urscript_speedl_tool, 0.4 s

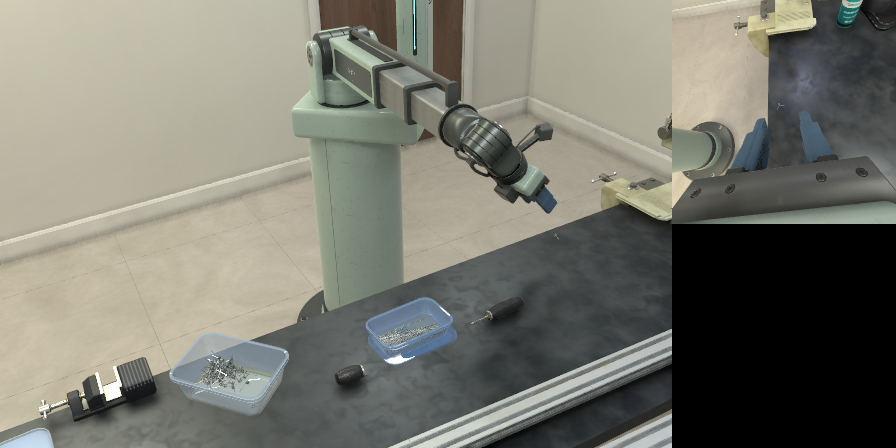R 344 667 1148, 56 75 36, 54 0 -84, 40. Camera 792, -4 52 86, 100 7 0

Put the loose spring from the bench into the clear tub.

speedl(in_tool([-0.025, -0.039, 0.171, -0.21, 0.38, 0.20]), a=5)
rq_move(145)
